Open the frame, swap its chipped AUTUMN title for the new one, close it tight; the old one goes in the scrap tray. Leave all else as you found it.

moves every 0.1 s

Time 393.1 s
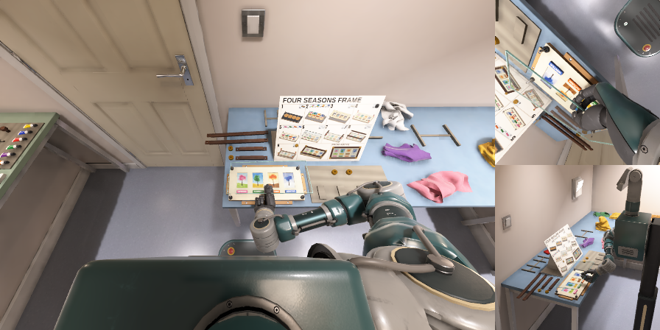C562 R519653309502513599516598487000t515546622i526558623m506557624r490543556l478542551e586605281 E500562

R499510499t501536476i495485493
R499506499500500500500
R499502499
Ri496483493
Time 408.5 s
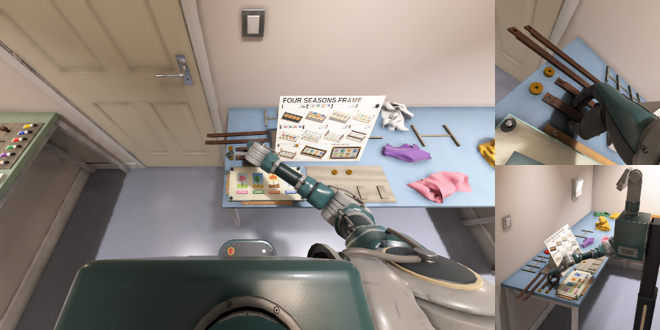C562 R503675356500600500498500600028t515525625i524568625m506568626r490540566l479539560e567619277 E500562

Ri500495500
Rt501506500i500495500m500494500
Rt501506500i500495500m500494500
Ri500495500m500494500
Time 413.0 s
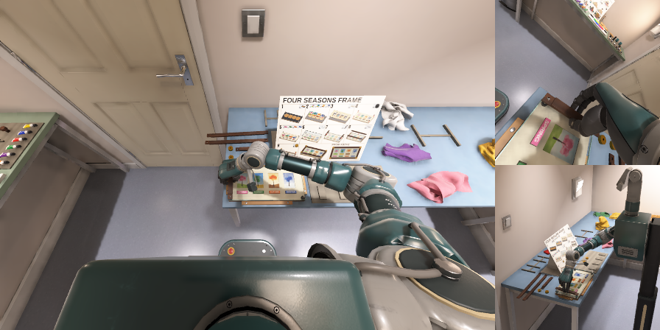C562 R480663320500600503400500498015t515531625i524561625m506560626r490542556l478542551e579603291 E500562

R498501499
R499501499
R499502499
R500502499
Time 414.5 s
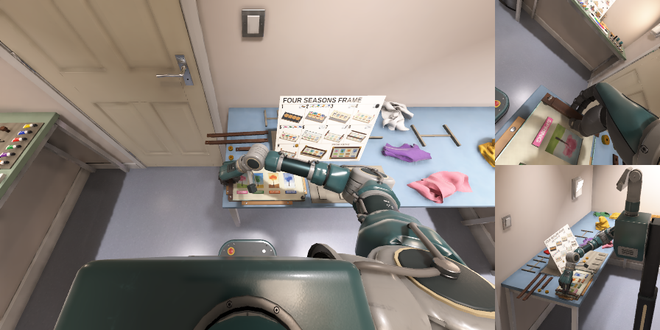C562 R480667320500600503400500498015t514531625i524561625m506560626r490542556l478542551e578604290 E500562

hold
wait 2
Rt501508498i499496499m500496498
Rt499500500i500499500m500499500
Rt500499500i500501500m500501500
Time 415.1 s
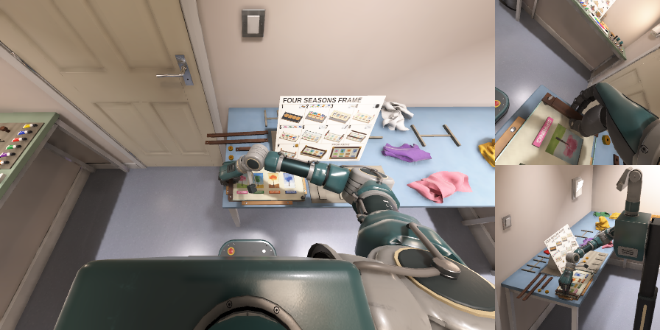C562 R480667320500600503400500498017t514529625i524561626m506561626r490542556l478542551e578604290 E500562

Rt500499500i500502500m500502500
Rt500498500i500503500m500502500
Rt500497500i500503500m500503500
Rt501492500i500507500m500508500r500500503l501498502
Rt501492499m500507499r500499503l501497503
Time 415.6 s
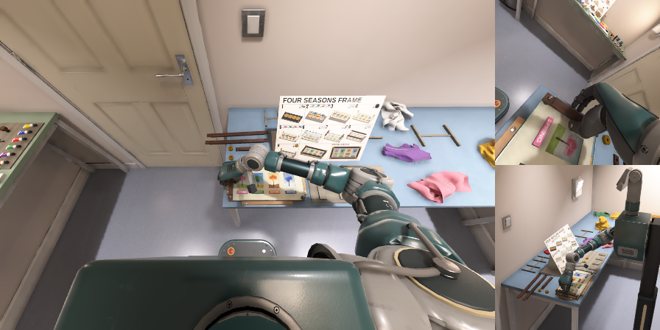C562 R480667320500600503400500498028t515525625i524567626m506568626r490542557l478540552e578604290 E500562

Rr500498507l500499504
Rl500499503
Rt500501500
Rt500503501r500500502l501500502
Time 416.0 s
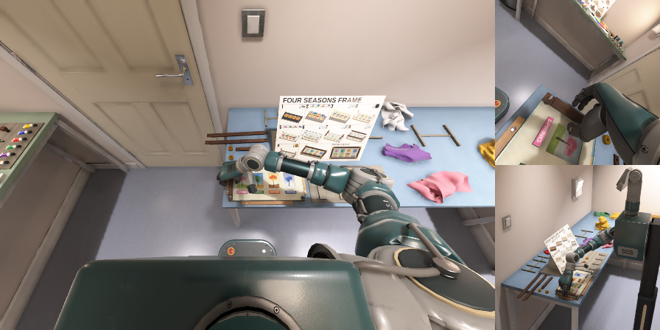C562 R480667320500600503400500498034t515521624i524570626m506570625r490540563l478539556e578604290 E500562

Rr500500502l501500502
R499499499
R499497499t500502500r500500502l500500502
R499492499
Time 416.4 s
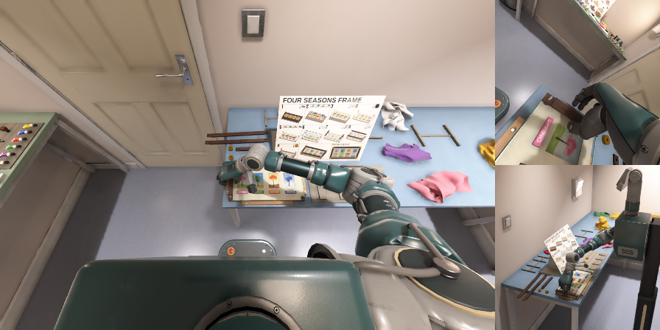C562 R480666320500600503400500498032t515524625i524570626m506570625r490540565l478539558e578604290 E500562

R499489499l500500502
R499489499
R499491499
hold
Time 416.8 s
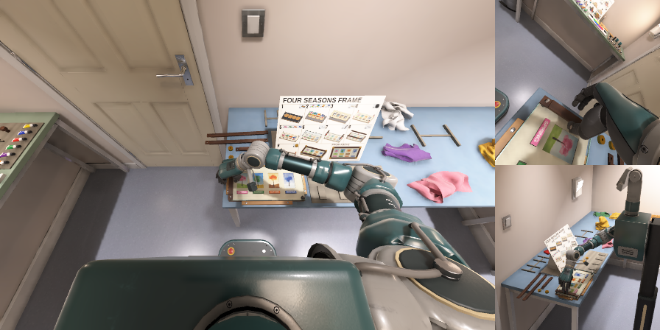C562 R480662320500600503400500498031t515524625i524570626m506570625r490540566l478539560e579603291 E500562

hold
hold
R499492500499500500500
R500485502498502499500
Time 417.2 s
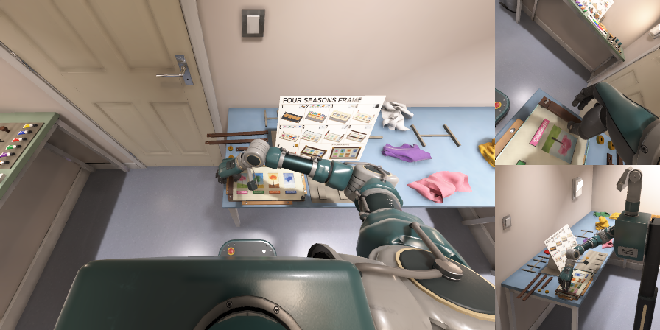C562 R480660321500600502400500498031t515524625i524570626m506570625r490540566l478539560e579602291 E500562

R503487508498508500500
R507493514498515500500
R511497522499523500500
R514498529500529500500
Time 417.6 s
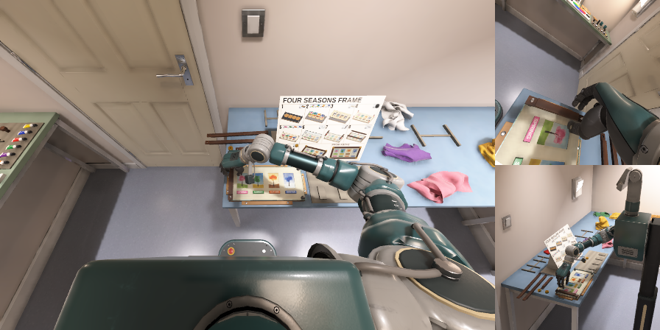C562 R484657329500600500403500525031t515524625i524570626m506570625r490540566l478539560e581602290 E500562

R515499533501533500500
R516499534501534500500e501507491
R516499534500534500500
R516499535501534500500
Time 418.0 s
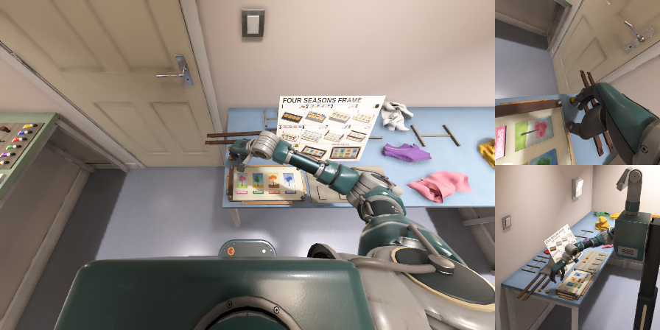C562 R492657344500600499428500569031t515524625i524570626m506570625r490540566l478539560e581605286 E500562

R516500535501534500500
R516500535501534500500
R517500535500534500500
R516500534500533500500
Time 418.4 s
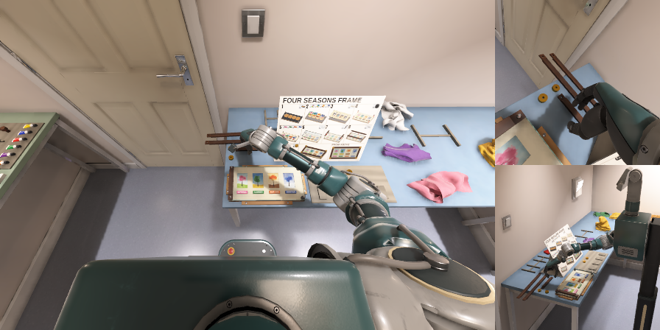C562 R499657359499600499471500596031t515524625i524570626m506570625r490540566l478539560e574611285 E500562

R513501529501529499500e479506507
R510504522501523499500e482504507
R507509514501514499500
R503516507500507499500
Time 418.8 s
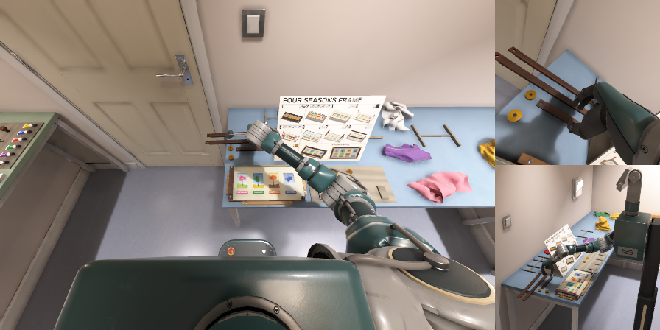C562 R504660368500600500500500600031t515524625i524570626m506570625r490540566l478539560e567613287 E500562

R501519503
R499517500
R499510499
R499504499
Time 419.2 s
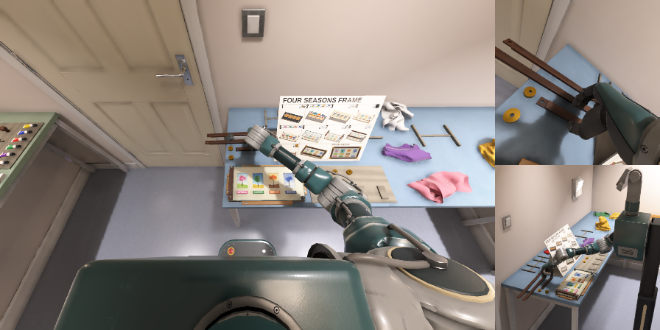C562 R504666368500600500501500600031t515524625i524570626m506570625r490540566l478539560e565614286 E500562

hold
hold
hold
R497506500501498500500
R496513502501496501500
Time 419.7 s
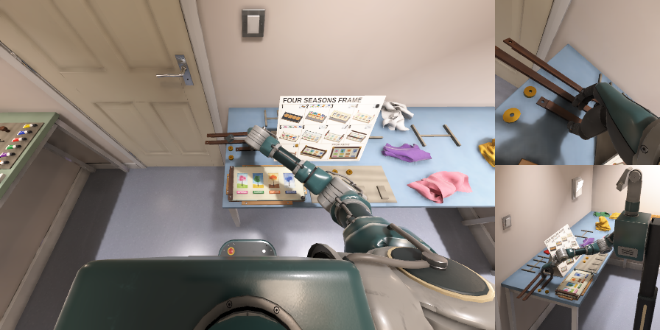C562 R504667369500600500500500600031t515524625i524570626m506570625r490540566l478539560e564614286 E500562

R496514501500496501500
R498512500
R498510500
R499509500
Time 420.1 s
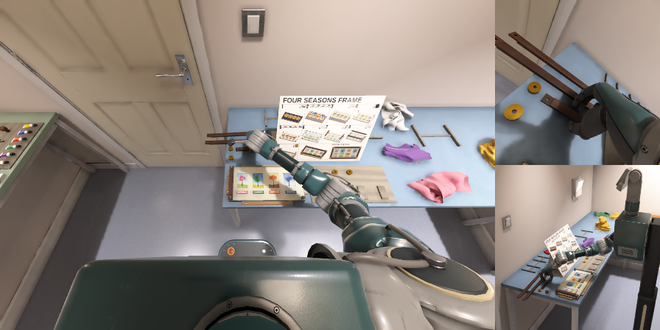C562 R503673369499600500496500600031t515524625i524570626m506570625r490540566l478539560e563615286 E500562

R499505499
hold
hold
hold
Rt500506500i500494500m500495500
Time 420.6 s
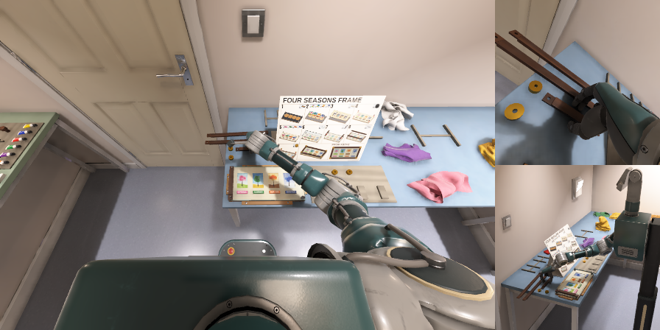C562 R503675369499600500496500600031t515524625i524570626m506570625r490540566l478539560e563616286 E500562

hold
Ri500494500m500495500
R500501500t500506500i500494500m500495500
Ri500494500m500495500
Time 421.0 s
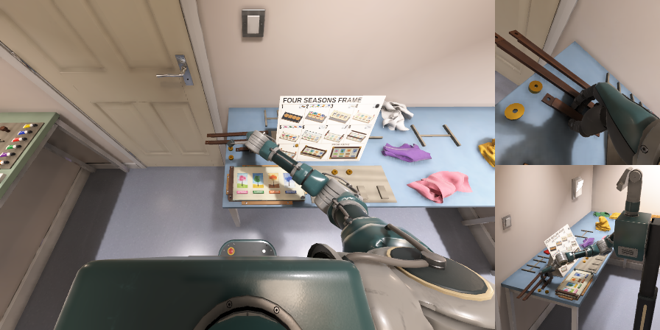C562 R503674370499600500496500600019t515529625i524562626m506563625r490540566l478539560e563616286 E500562

Rt500506500i500494500m500495500
Rt500502499i499499499m500495500
Rt500507498i499496499m500499499
Rt501513496i499494498m500497498r500500498l501500498
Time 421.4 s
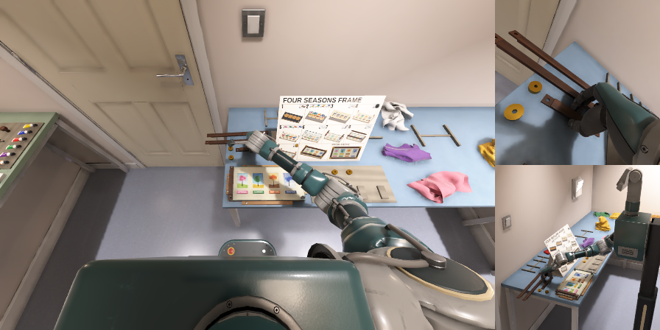C562 R503674370499600500496500600017t515528625i524561626m506561626r490540566l478539560e563616286 E500562

Rt501519494i499492497m500496497r500500497
Rt502519494i498491497m500494497l501501497
Rt502518495r500500497l501501497
Rt502517495r500500497
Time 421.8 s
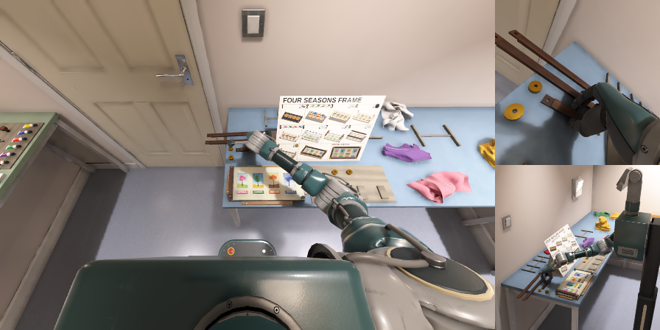C562 R503675370499600500496500600015t515531625i524561626m506561625r490540562l479540556e563616286 E500562

Rr500500497l500500498
Rr500500497l500500498
hold
R500497499r500501497l500501498
R500492499
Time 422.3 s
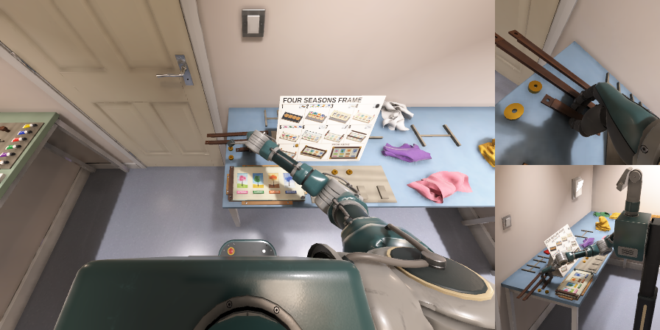C562 R503674369499600500496500600015t515531625i524561626m506561625r490540558l478540553e563616286 E500562

R499485499
R499479499r500501498l500501498e506493505
R499473497
R499467494
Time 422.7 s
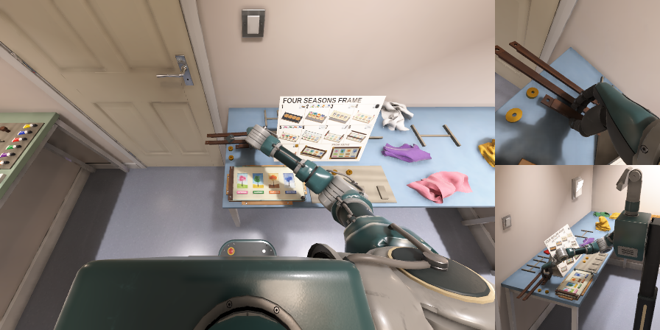C562 R503664369499600501496499600015t515531625i524561626m506561625r490541556l478542551e565614287 E500562

R499470484500495499500r500502499
R499481471500487499500
R500492458500481500500
R500497451500478500500e535494481
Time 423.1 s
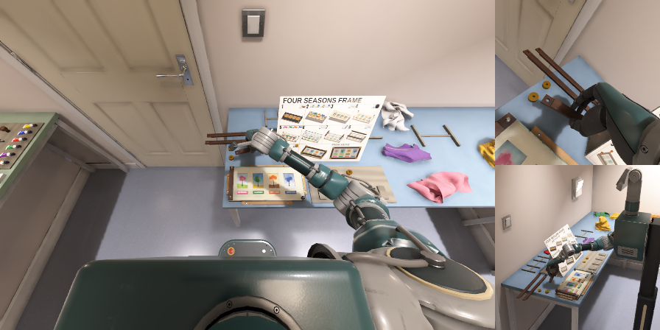C562 R503657355500600501475499597015t515531625i524561626m506561625r490543556l478542551e575612283 E500562

R506500452500476500500e539488481
R517501459499475500500e544479481
R531502467499473499500
R542502474499470499500
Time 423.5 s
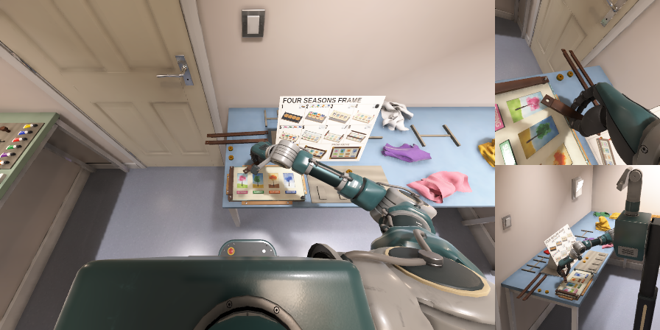C562 R513658339501600501440500580015t515531625i524561626m506561625r490543556l478542551e593604274 E500562

R548501477499469500500
R550500479500469500500
R549500481500471500500
R547500483500473500500
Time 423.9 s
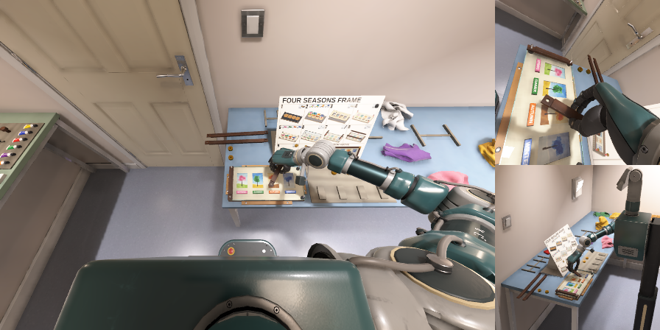C562 R534658330501600501411500546015t515531625i524561626m506561625r490543556l478542551e610584268 E500562

R546500484500473500500
R546500483499472500500
R543500483499473500500
R534501486500478500500
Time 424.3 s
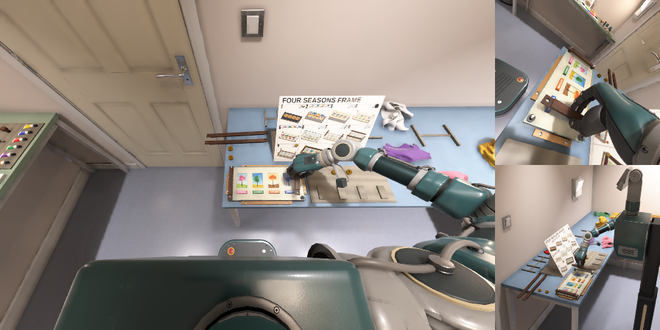C562 R553658322500600501400500508015t515531625i524561626m506561625r490543556l478542551e616575262 E500562

R523503491500485500500
R512508496500493500500
R504510498
R501507499
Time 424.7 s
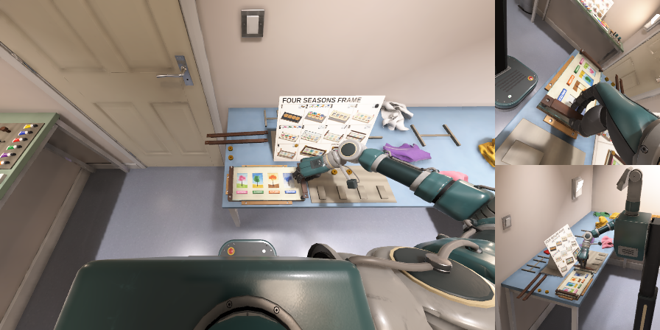C562 R558661320499600501400499498015t515531625i524561626m506561625r490543556l478542551e616575261 E500562

R500503499
hold
hold
hold
R499499500499503500500
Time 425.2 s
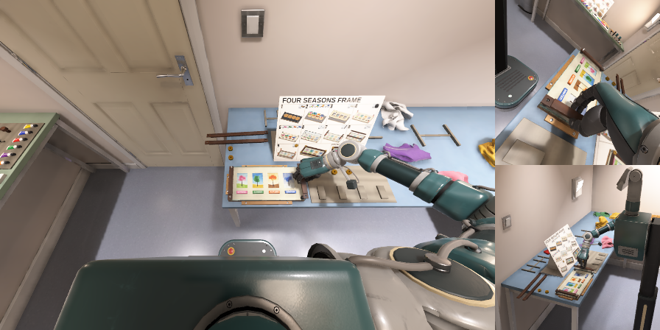C562 R558661320500600501400500498015t515531625i524561626m506561625r490543556l478542551e616576261 E500562

R498500501499505500500
R499501500500504500500
R499502499
R499502499
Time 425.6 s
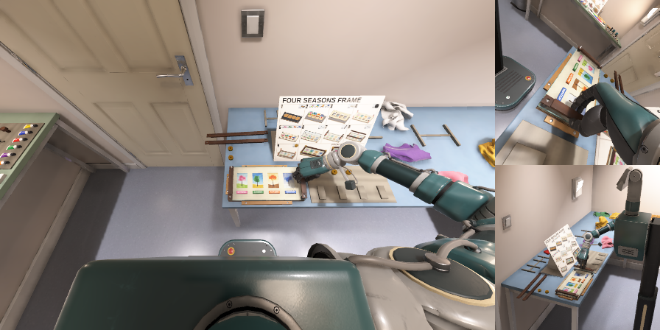C562 R558662321499600500400499504015t515531625i524561626m506561625r490543556l478542551e616576260 E500562

R499502499
R498501499e500498503
R497501499
hold
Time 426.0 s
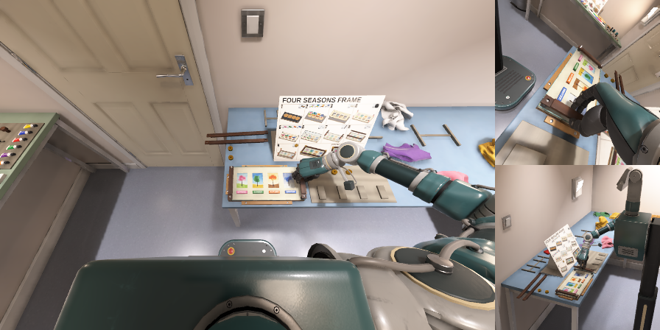C562 R557663321499600500400499504015t515531625i524561626m506561625r490543556l478542551e616576261 E500562

hold
R500500499
R501501499
R502501499
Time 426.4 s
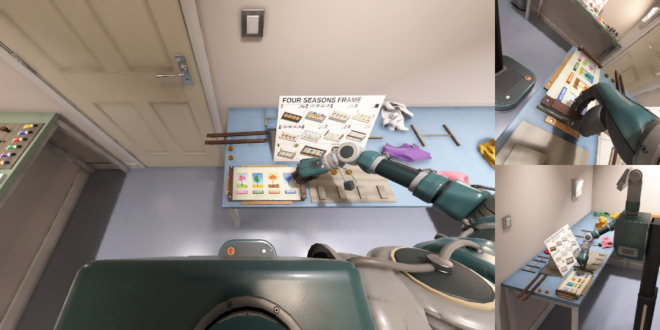C562 R558663321499600500400499503015t514531625i524561626m506561625r490543556l478542551e616576261 E500562

hold
R501500499t503516496i499491497m499492497
R500501499
R500502499
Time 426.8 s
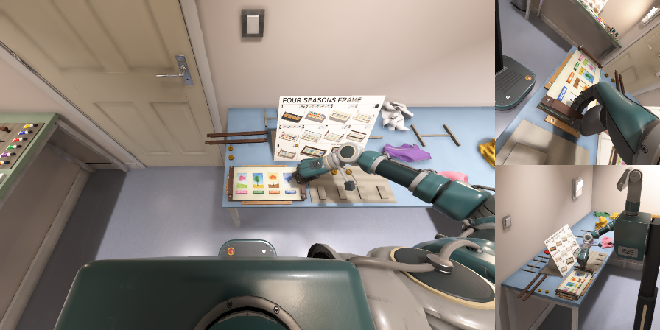C562 R558663321499600500400499503015t515531625i524561626m506562625r490543556l478542551e616576261 E500562

R499503499
hold
hold
hold
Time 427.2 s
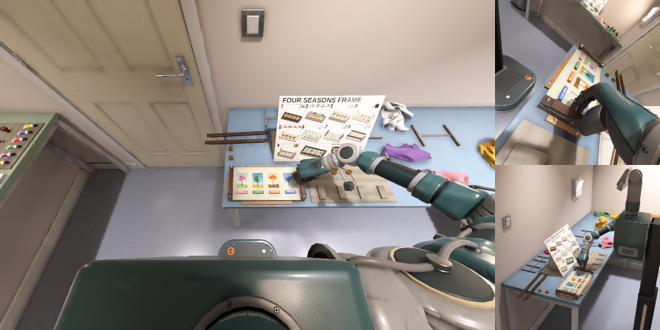C562 R558664321499600500400499503015t515531625i524561626m506562625r490543556l478542551e616576261 E500562

R499502499
R499504499
R500505499
R500504499
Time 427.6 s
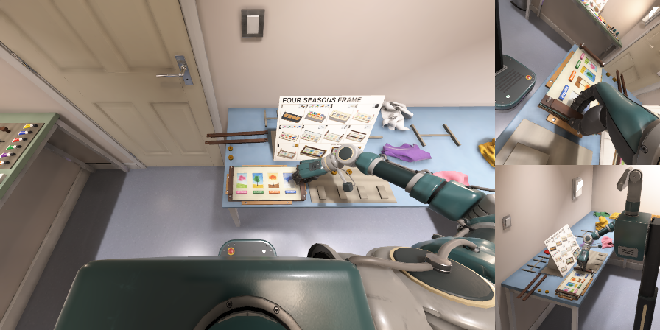C562 R558666321499600500400499503015t515531625i524561626m506562625r490543556l478542551e616577262 E500562

R500503499
R500503499
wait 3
Rt502508498i499495499m500496499
Rt500499500i500499500m500499500
Ri500501500m500501500
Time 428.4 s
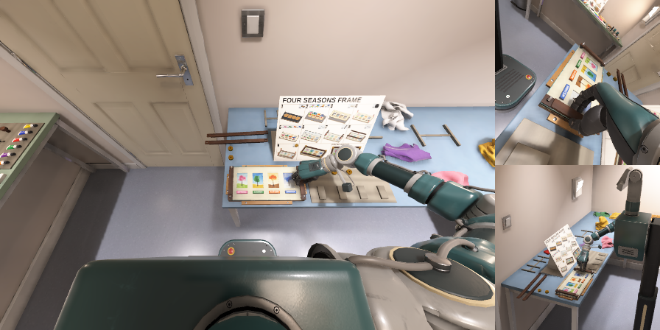C562 R558667321499600500400499503017t514530625i525562626m506562626r490543556l478542551e615578262 E500562

Rt500498500i500501500m500502500
Rt500498500i500502500m500502500
Rt500497500i500503500m500502500
Rt500493499i500509499m500508499r500498504l500499503
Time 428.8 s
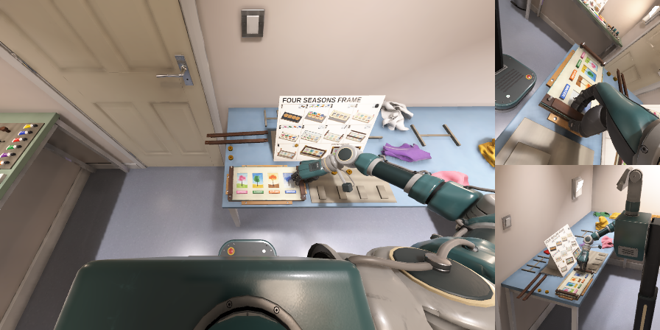C562 R558667321499600500400499503021t514528625i525564626m506565626r490543556l478542551e615578262 E500562

Rt501495500i499509499m500507500
Rt501497500i499509499m500504500r500498507l501498506
Ri499503500m501499500l500499504
Ri500499500r500500503l500500503
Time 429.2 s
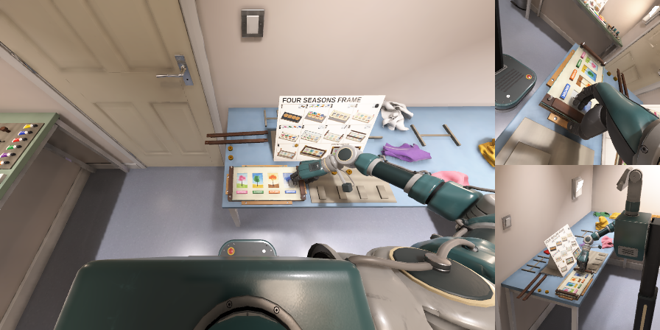C562 R558667321499600500400499504033t515523625i523573625m506570625r490541563l478540557e615578262 E500562

Ri500497500r500500502l500500502
Ri500497500r500500502
R499498500
R499496500r500500502l501500501
R499492499
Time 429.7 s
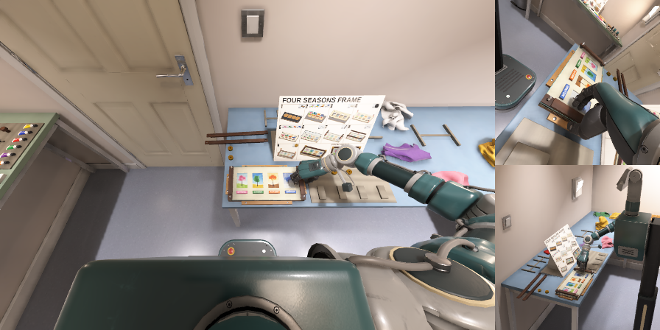C562 R558667321499600500400499503031t515523625i523570625m507570625r490541565l478540558e615577262 E500562

R499489499
R499488499l500500501
R498491499
R499495499
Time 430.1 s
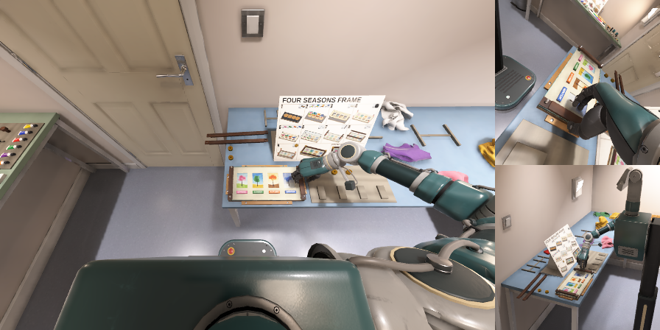C562 R558662321499600500400499503031t515523625i523570625m507570625r490541566l479539560e616575261 E500562

hold
hold
hold
R498493499
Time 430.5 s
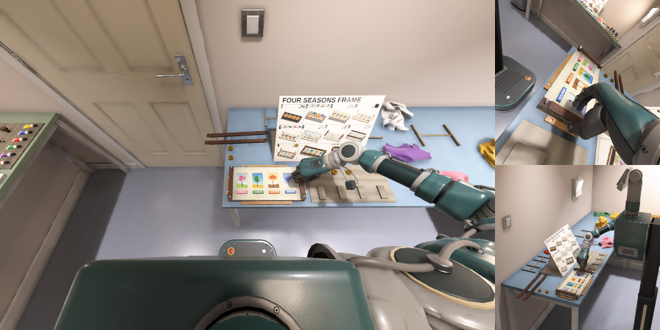C562 R558662321499600500400499504031t515523625i523570625m507570625r490541566l479540560e616575261 E500562

R496487500500501499500
R487487503500505499500
R476493506500510500500
R463497510500515500500
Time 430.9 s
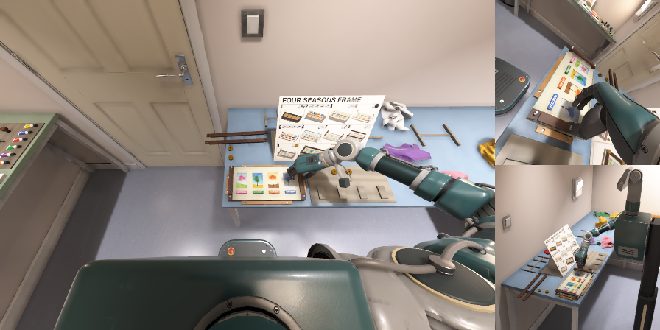C562 R551658323500600500401500514031t515523625i523570625m507570625r490541566l479540560e616574261 E500562

R454499514500520500500
R449499518500522500500
R450498522501524501500
R454498530501525501500
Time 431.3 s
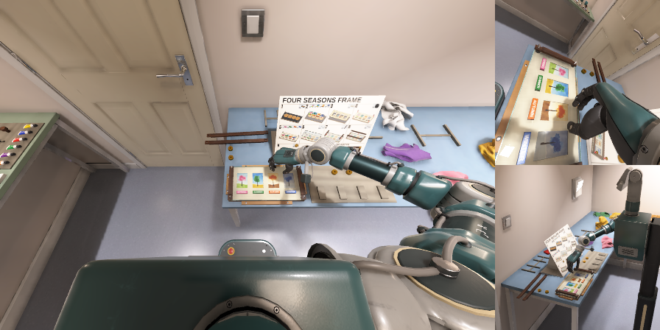C562 R530658332500600500411500546031t515523625i523570625m507570625r490541566l479540560e611582270 E500562

R458498535501526501500e473525527
R460499539501526500500
R462499540500526500500
R462499540500526500500
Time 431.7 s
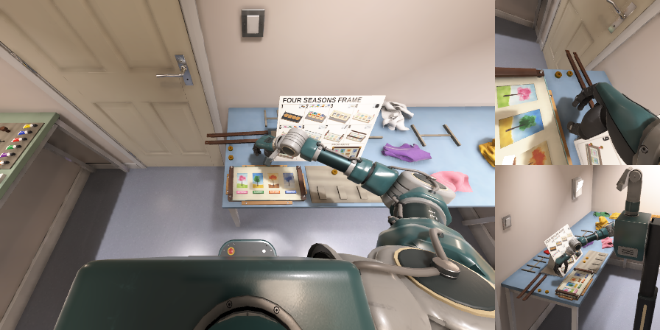C562 R513657349500600499435500576031t515523625i523570625m507570625r490541566l479540560e597594281 E500562

R462499540501526500500
R463500539501527500500
R463500539500527499500
R463500540500526499500
